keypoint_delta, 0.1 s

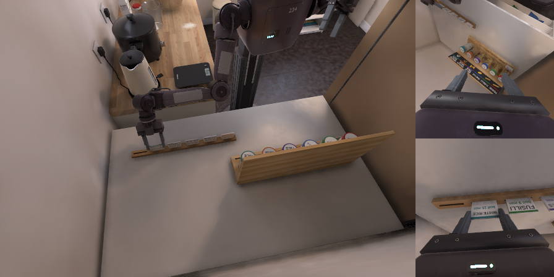R -276 808 428, 9 85 -52, 99 0 17, 61. L 419 450 696, -30 76 -57, 78 54 32, 80. Base. Camera 862, -4 87 50, 100 4 0

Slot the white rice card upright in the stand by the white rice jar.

R506484497505499497495499496 L501500500499500500499500500 B500500500
